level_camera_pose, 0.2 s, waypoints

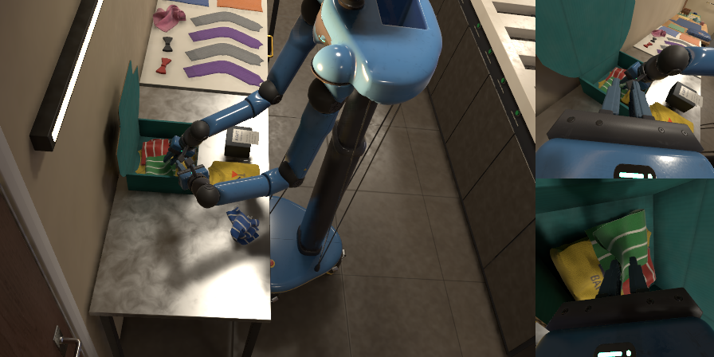R -190 1572 1274, -53 85 0, -85 -53 0, 19. L -118 1378 1104, -44 34 83, 88 0 47, 20. Base. Camera 1653, 10 79 61, 99 -13 0
R452893568447585500415447500019 L470845526456534583588500547020 B500500500

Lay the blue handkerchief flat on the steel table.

R456886569446584500416446500019
